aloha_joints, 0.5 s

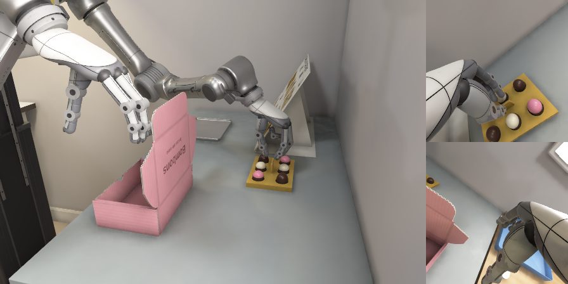R joints 16 27 -10 144 20 -116 34, 491 -277 268, 0 0 -100, 100 0 0, 104, tips 9 -10 133, 25 112 135, 7 113 135, -11 113 131. L joints 31 13 -30 84 7 -72 35, 711 131 69, -2 0 -100, -100 6 2, 14, tips 16 -35 134, 26 -66 136, 7 -66 136, -11 -44 71. Torso joints 833. Base. Camera 773 -688 431, -25 89 -38, 97 26 -2
[0.539, 0.233, -0.528, 1.462, 0.127, -1.254, 0.617, 0.14, 0.016, -0.035, 0.134, 0.026, -0.066, 0.136, 0.007, -0.066, 0.136, -0.011, -0.044, 0.071, 0.275, 0.471, -0.179, 2.520, 0.354, -2.018, 0.585, 1.00, 0.009, -0.010, 0.133, 0.025, 0.112, 0.135, 0.007, 0.113, 0.135, -0.011, 0.113, 0.131, 0.833, 0.000, 0.000, 0.000]

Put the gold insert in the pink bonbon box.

[0.543, 0.222, -0.520, 1.446, 0.094, -1.270, 0.656, 0.14, 0.016, -0.035, 0.134, 0.025, -0.065, 0.135, 0.007, -0.066, 0.135, -0.011, -0.044, 0.071, 0.274, 0.471, -0.178, 2.520, 0.354, -2.018, 0.585, 1.00, 0.009, -0.010, 0.133, 0.025, 0.112, 0.135, 0.007, 0.113, 0.135, -0.011, 0.113, 0.131, 0.833, 0.000, 0.000, 0.000]
